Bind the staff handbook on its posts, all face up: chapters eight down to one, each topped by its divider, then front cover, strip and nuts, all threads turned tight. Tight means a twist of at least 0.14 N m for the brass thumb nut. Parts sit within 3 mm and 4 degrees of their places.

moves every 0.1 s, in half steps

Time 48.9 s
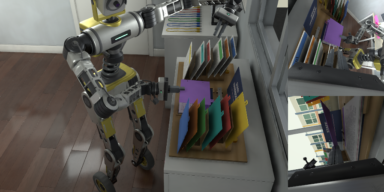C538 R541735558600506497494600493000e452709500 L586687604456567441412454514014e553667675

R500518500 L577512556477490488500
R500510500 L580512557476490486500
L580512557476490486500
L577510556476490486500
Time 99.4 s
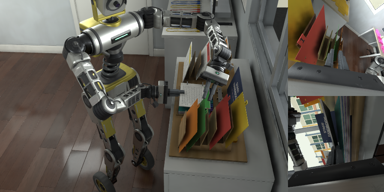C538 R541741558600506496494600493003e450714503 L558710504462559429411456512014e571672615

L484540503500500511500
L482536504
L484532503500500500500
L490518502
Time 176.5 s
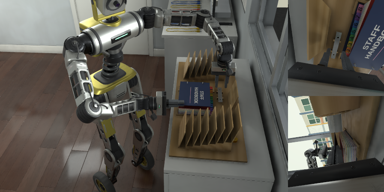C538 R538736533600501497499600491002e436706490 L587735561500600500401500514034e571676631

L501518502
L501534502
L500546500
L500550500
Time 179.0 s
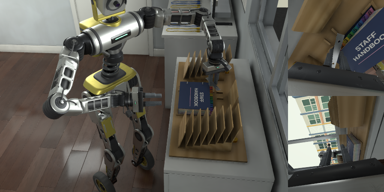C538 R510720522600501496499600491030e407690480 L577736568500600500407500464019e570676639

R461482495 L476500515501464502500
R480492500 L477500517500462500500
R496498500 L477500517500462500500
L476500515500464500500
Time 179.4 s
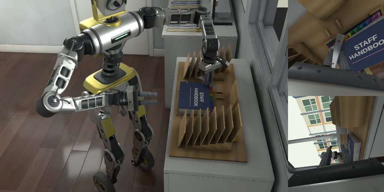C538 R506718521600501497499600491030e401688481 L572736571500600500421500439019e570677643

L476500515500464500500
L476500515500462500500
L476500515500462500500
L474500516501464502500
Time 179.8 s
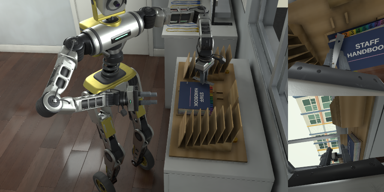C538 R506718521600501497499600491030e401688481 L567736575500600500442500419019e569677646

L475498518501464502500e497490512
L477498517500462500500
L476500515500462500500
L476500515500464500500
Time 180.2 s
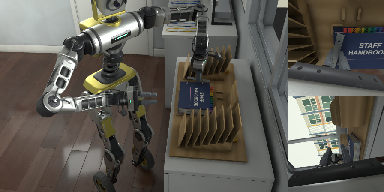C538 R506718521600501497499600491030e401688481 L561736578500600500467500406019e568675650

L478498514500466500500
L481500513501472502500
L486500508501480502500
L493500505500490500500
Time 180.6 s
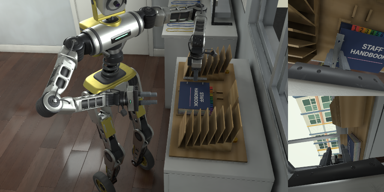C538 R506718521600501497499600491030e401688481 L557735581500600500485500401019e567675652

hold
hold
hold
L500504485
L500510471
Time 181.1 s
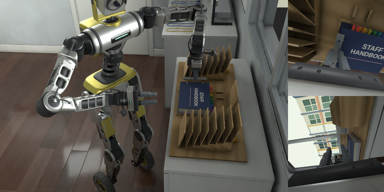C538 R506718521600501497499600491030e401688481 L557736580500600500486500401019e567676651

L499516478
L499518492
L500516500499498498500
L500516500
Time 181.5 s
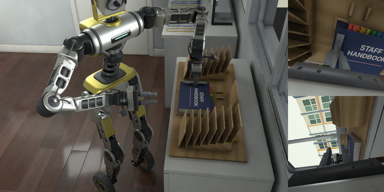C538 R506718521600501497499600491030e401688481 L557739577500600500486500401019e568677648

L500510500500500500500
hold
hold
L500502500500500500511
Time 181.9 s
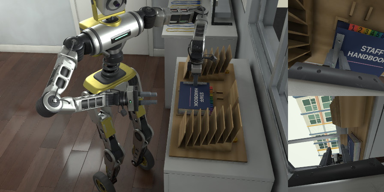C538 R506718521600501497499600491030e401688481 L557740577500600500486500401019e568678648

hold
hold
R500500500
L502492499500502500506
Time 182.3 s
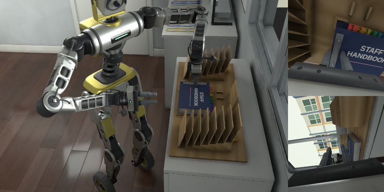C538 R506718521600501497499600491030e401688481 L557740577500600500486500401036e568678648

L506472499500504500500
L524462494499520498500
L548468485498546495500
L570476480497564493500
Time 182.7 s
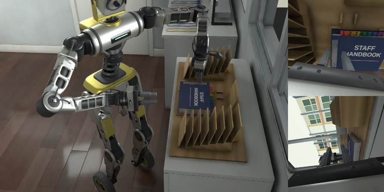C538 R506718521600501497499600491030e401688481 L565733574503600498463500407036e568676647

L577480481494570492500
L580482489495572493500
L585484500495572493500
L588488507494572496500
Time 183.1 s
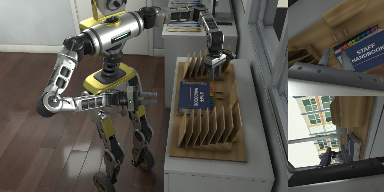C538 R506718521600501497499600491030e401688481 L583730573505600492420499440036e568674648

L590490515495572498500
L592490521495572498500e501488502
L593490522495574498500
L587492523495574498500
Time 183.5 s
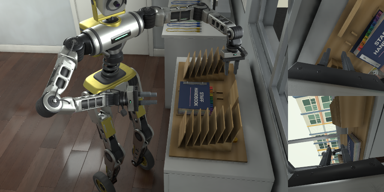C538 R506718521600501497499600491030e401688481 L604727577499599487400498491036e569673648

L579494526495572498500
L567498534494572501500
L550502544493572503500
L532506553491572504500
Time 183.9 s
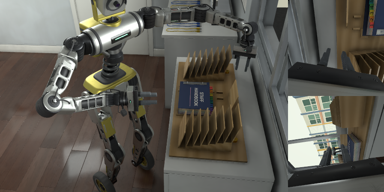C538 R506718521600501497499600491030e401688481 L617727586489598484410497544036e570673643

L514510562492572506500
L499514568491570509500
L491516574490570511500
L486516576490572511500
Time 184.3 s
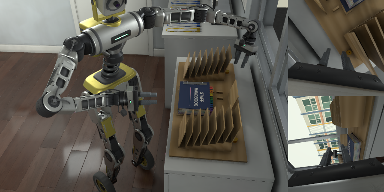C538 R506718521600501497499600491030e401688481 L617730601474596486446497584036e569674645

L484516577491570510500
L487514569491560510500
L490512551495546509500
L494506531498530505500
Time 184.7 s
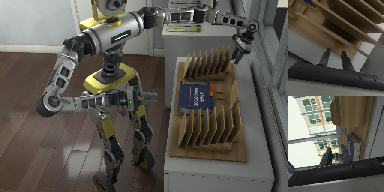C538 R506718521600501497499600491030e401688481 L614733614464593493482500598036e569676647

L499502512499514503500
hold
hold
hold
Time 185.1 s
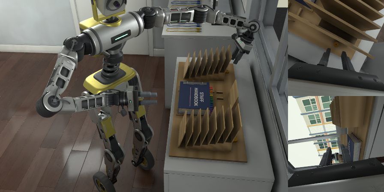C538 R506718521600501497499600491030e401688481 L614733615462593495488500599036e569676647

L491520500
L482540499
L478556499
L475560498
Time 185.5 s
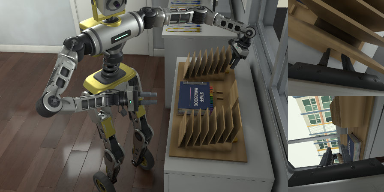C538 R506718521600501497499600491030e401688481 L610743615462593495488500599036e568678649

L477552497
L484536498
L493518499
L498506501500500500464
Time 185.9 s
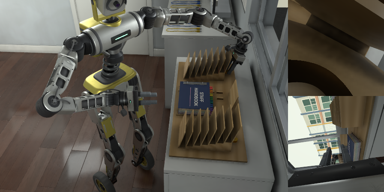C538 R506718521600501497499600491030e401688481 L607749615462593495488500599036e567680651

hold
hold
hold
L502496499
L509480496499500498500
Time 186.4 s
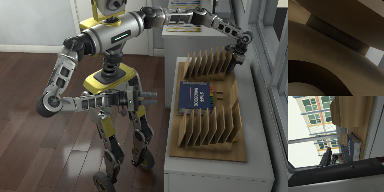C538 R506718521600501497499600491030e401688481 L607749615462593495488500599023e567680651

L517462488501502497500
L521450462502508495500
L520448432500514491500
L513450416500510491500
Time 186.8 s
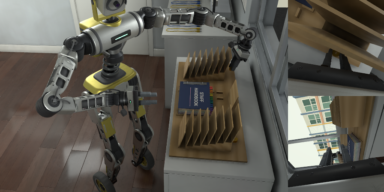C538 R506718521600501497499600491030e401688481 L611739606466594498494500600023e569678645

L502452411500502496500e513482446
L490454413499494498500
L478460416500490500500
L460470428499492503500
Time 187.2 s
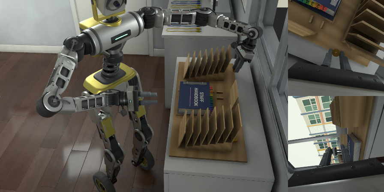C538 R506718521600501497499600491030e401688481 L609729587469595497491500600023e571675635

L443480444500494504500
L423492464499496507500
L408500479499500507500
L399506490499502507500
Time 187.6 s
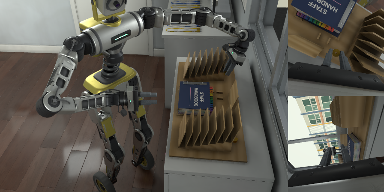C538 R506718521600501497499600491030e401688481 L593727578465594496488500599023e571675639

L396512493
L396516498500500504500
L396518502
L399520505499498503500
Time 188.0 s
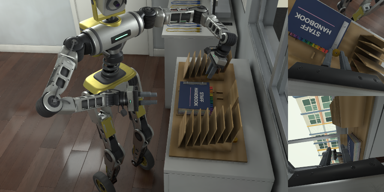C538 R506718521600501497499600491030e401688481 L570730577463593496489499599023e568677648

L405520507498498501500
L422516506
L445512505
L473508503
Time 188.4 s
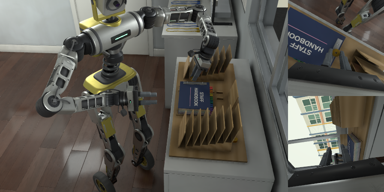C538 R506718521600501497499600491030e401688481 L553734578463593495488500599023e567677653

hold
L500500500
hold
hold
L491500500
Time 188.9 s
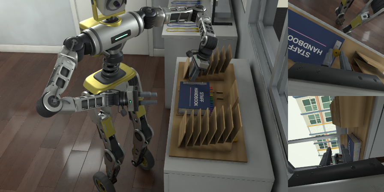C538 R506718521600501497499600491030e401688481 L552734579463593495488500599023e566677653

L481502497
L477504497
L478504499
L487504499
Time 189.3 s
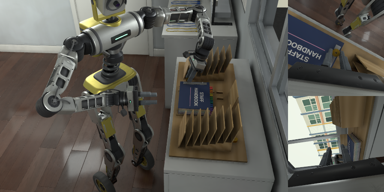C538 R506718521600501497499600491030e401688481 L548735578463593495488500599023e566678653

L496504500
L500504500
L500506500
L500508500e501496497
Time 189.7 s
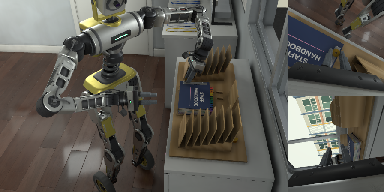C538 R506718521600501497499600491030e401688481 L547736578463593495488500599023e566678653

L500508500e501496497
L502508499e501496502
L500508500e500502500
L500504500
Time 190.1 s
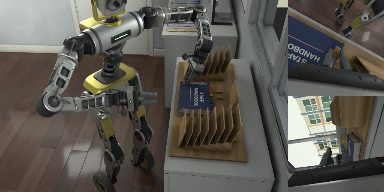C538 R506718521600501497499600491030e401688481 L547738578463593495488500599023e567678652

hold
hold
L500502500500498500510
L500502500500498500508
L500502500500500500500
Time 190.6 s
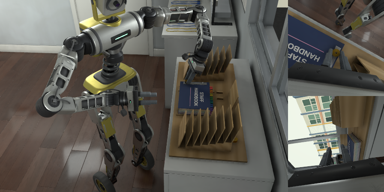C538 R506718521600501497499600491030e401688481 L547738578463593495487500599023e567678652

hold
hold
hold
L500500500501478497500
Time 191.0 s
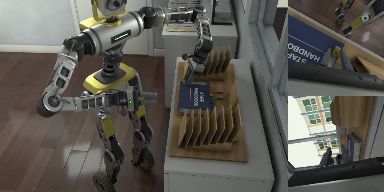C538 R506718521600501497499600491030e401688481 L547738578463593495487500599031e567678652

L500500500502440495500
L499498503503414492500
L498498501505406491500
L500500500508404492500
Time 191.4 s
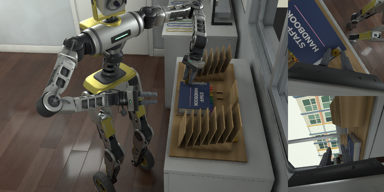C538 R506718521600501497499600491030e401688481 L547738578476595479436500576031e563675661

L500502500508404494500
L500502500509404496500
L500502500510404498500
L497500499511404500500
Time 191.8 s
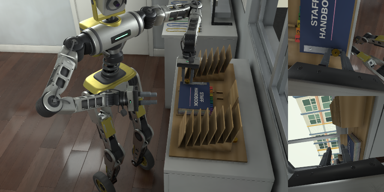C538 R506718521600501497499600491030e401688481 L547738578496597476401500514031e562675662

L497500499511404500500e518510466
L500502500510404502500
L502502499509404505500
L500502500510404507500
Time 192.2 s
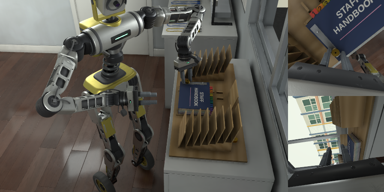C538 R506718521600501497499600491030e401688481 L547738578509599486417500444031e566679654

L500502500508404508500
L500500500506404508500
L500500500504404509500e507506475
L499502498502404510500
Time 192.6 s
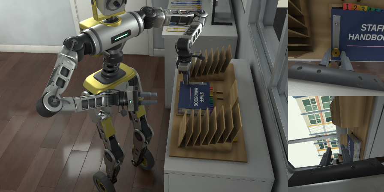C538 R506718521600501497499600491030e401688481 L546738578509600498476500403031e568682647

L500502500500404509500
L500502500498404510500
L500502500498404510500
L500500500497426508500
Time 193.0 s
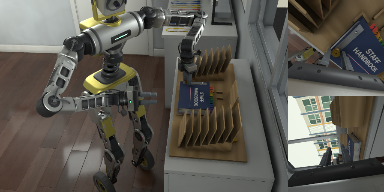C538 R506718521600501497499600491030e401688481 L546739578501600501547500412031e568683646

L500500500499466503500
L500500500500492500469
hold
hold
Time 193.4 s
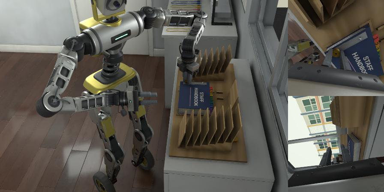C538 R506718521600501497499600491030e401688481 L547739578500600500561500421022e567683647

hold
L500500500500524500500
L500500500500566500500
L500500500500594500500e503490501
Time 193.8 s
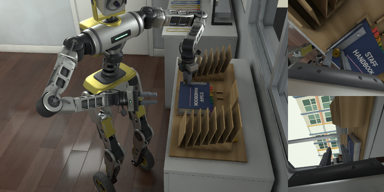C538 R506718521600501497499600491030e401688481 L547739578500600500548500412022e567683647

L500500500500602500500
L500500500500602500500
L502500499500602500500
L501500497500602500500
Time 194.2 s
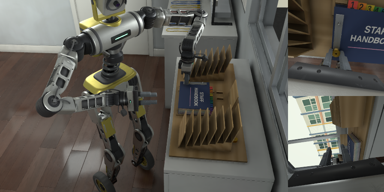C538 R506718521600501497499600491030e401688481 L547739578500600500464500407022e568682647

L501500497500602500500
L501500497500602500500
L500500496500602500500e504488498
L500500496500602500500
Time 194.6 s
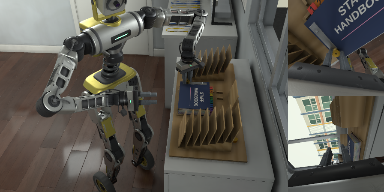C538 R506718521600501497499600491030e401688481 L547739579500600500409501459022e568680647

L498500496498602501500
L498500496498604501500
L498500496500604500500
L498500495500602500500
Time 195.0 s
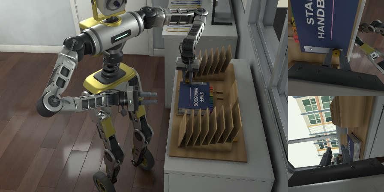C538 R506718521600501497499600491030e401688481 L547739579501600500406501535022e568680647

L496500495499602503500
L496500495499604503500
L496498495501604502500
L495498498501602502500
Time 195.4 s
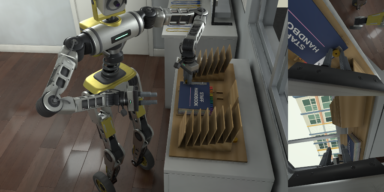C538 R506718521600501497499600491030e401688481 L547739578501600500459500591022e568679647

L495498498501602502500e503490497
L495498498501604502500
L495498498501604502500
L495498498501602502500
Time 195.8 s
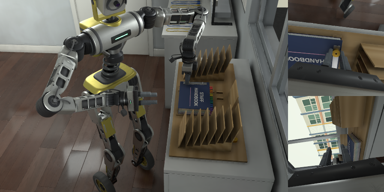C538 R506718521600501497499600491030e401688481 L547739578500600500535500594022e568678647

L496498500501602502500
L496498500501604502500
L496498500501604502500
L496498502500602500500
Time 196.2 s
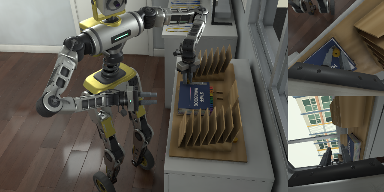C538 R506718521600501497499600491030e401688481 L547739578500600500587500550022e568678647

L496498502500602500500e501490497
L496498502503580501500
L496498502500538500500
L498498501500508500510
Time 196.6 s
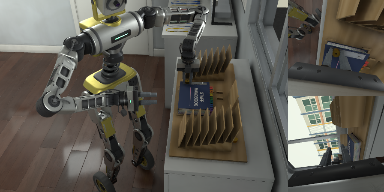C538 R506718521600501497499600491030e401688481 L547739578500600499599500487022e569676647

L498498501503500501509
hold
hold
hold
hold
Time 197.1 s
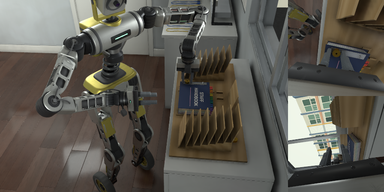C538 R506718521600501497499600491030e401688481 L547739578500600501599500487031e569676646

L501500502500454500500
L501500502500408500500
L500500500499394498500
L500500500499394498500
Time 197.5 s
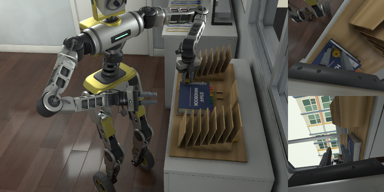C538 R506718521600501497499600491030e401688481 L547739578500600500591500540031e569677646

L500500500500394500500
L500500500500392500500e501500502
L500500500500392500500
L498500501500392500500
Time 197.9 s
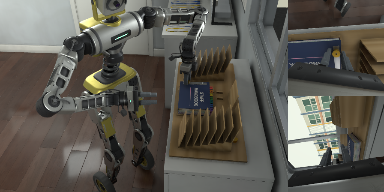C538 R506718521600501497499600491030e401688481 L547739578500600500533500594031e568678647

L498502501500392500500
L499500498498394501500
L500500500500394500500
L502500499500392500500e501498502
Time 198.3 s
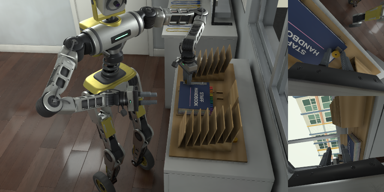C538 R506718521600501497499600491030e401688481 L547739578500600500453500588031e568679647

L502500499500392500500
L500500500500392500500
L498500501500392500500
L500500500500394500500
